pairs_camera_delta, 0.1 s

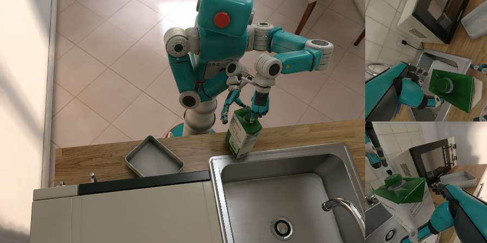R 189 -16 1150, 47 88 -7, -86 43 -28, 63, tips 10 -20 74, 14 82 75, 3 82 76, -8 82 73, -19 79 59. L 215 -24 1057, -2 44 90, 15 -88 44, 30, tips 10 -4 82, 10 -58 83, 4 -29 49, -6 -26 44, -14 -26 39. Camera 2053, 6 -47 -88

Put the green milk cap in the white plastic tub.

R: position x=+2 y=+3 z=-1 rotation rx=-1.5 ry=+1.4 rz=+2.1 grip=-1 thumb thumb_x=+0 thumb_y=+0 thumb_z=+0 index index_x=+0 index_y=-1 index_z=+0 ring ring_x=+0 ring_y=+0 ring_z=+0 little little_x=+0 little_y=+0 little_z=+0 | L: position x=+0 y=+0 z=+0 rotation rx=+0.0 ry=+0.0 rz=-0.1 grip=-1 thumb thumb_x=+0 thumb_y=+0 thumb_z=+0 index index_x=+0 index_y=+0 index_z=+0 middle middle_x=+0 middle_y=+0 middle_z=+0 ring ring_x=+0 ring_y=+0 ring_z=+0 little little_x=+0 little_y=+0 little_z=+0
